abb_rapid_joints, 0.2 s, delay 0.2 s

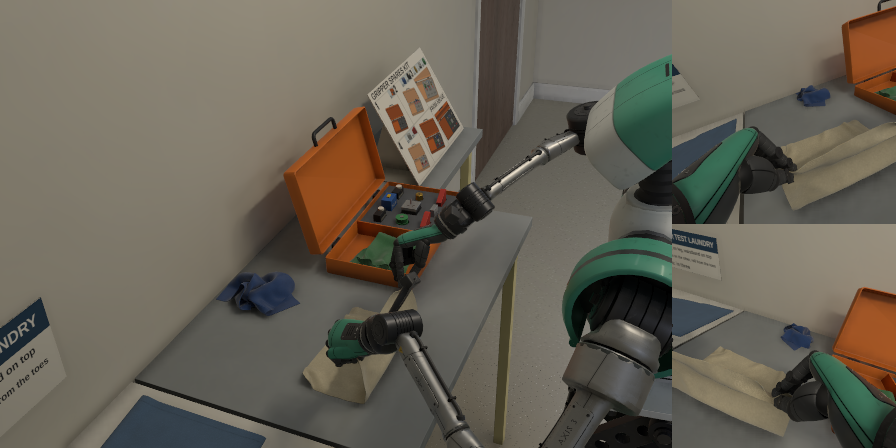R joints 86 61 -97 122 39 -42 90, 499 -92 916, 8 45 -89, 100 1 9, 0, tips 15 41 125, 24 49 125, 6 50 126, -10 43 56, -22 42 51. L joints 25 49 -26 122 41 -62 50, 500 146 913, 8 -39 -92, -100 1 -9, 0, tips 14 -42 126, 25 -48 125, 4 -49 126, -10 -42 56, -22 -42 51. Torso joints 258. Base. Camera 23 1115 1838, 39 -76 -51, -90 -42 -6
T_ROB_R: MoveAbsJ [86.0,61.2,-97.3,121.6,38.9,-41.8,89.8], vmax, fine, tool0;
T_ROB_R: g_MoveTo 0.0;
T_ROB_R: Set_thumb [14.7,40.8,124.8];
T_ROB_R: Set_index [24.0,48.6,125.2];
T_ROB_R: Set_middle [5.6,49.7,125.9];
T_ROB_R: Set_ring [-10.2,43.4,55.8];
T_ROB_R: Set_little [-21.8,41.8,50.7];
T_ROB_L: MoveAbsJ [24.8,49.3,-26.3,121.8,41.4,-62.1,50.2], vmax, fine, tool0;
T_ROB_L: g_MoveTo 0.0;
T_ROB_L: Set_thumb [14.1,-41.7,125.7];
T_ROB_L: Set_index [25.3,-48.4,125.1];
T_ROB_L: Set_middle [3.8,-49.1,126.3];
T_ROB_L: Set_ring [-9.7,-42.5,55.8];
T_ROB_L: Set_little [-22.0,-41.8,50.7];
Set_torso [258.4];
Set_base [0.0,0.0,0.0];

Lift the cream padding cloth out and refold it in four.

T_ROB_R: MoveAbsJ [92.0,53.4,-100.4,108.4,59.4,-42.3,77.3], vmax, fine, tool0;
T_ROB_R: Set_thumb [16.6,58.9,117.9];
T_ROB_R: Set_index [21.6,42.0,122.5];
T_ROB_R: Set_middle [5.1,41.0,121.4];
T_ROB_R: Set_ring [-10.3,43.7,55.6];
T_ROB_R: Set_little [-21.1,41.0,51.4];
T_ROB_L: MoveAbsJ [37.2,42.0,-31.5,108.4,47.0,-71.2,44.9], vmax, fine, tool0;
T_ROB_L: Set_thumb [16.6,-63.1,118.0];
T_ROB_L: Set_index [21.5,-39.9,121.5];
T_ROB_L: Set_middle [5.0,-39.4,121.1];
T_ROB_L: Set_ring [-9.8,-42.6,55.6];
T_ROB_L: Set_little [-21.7,-41.9,50.7];
Set_torso [257.6];
Set_base [0.0,-0.1,0.0];
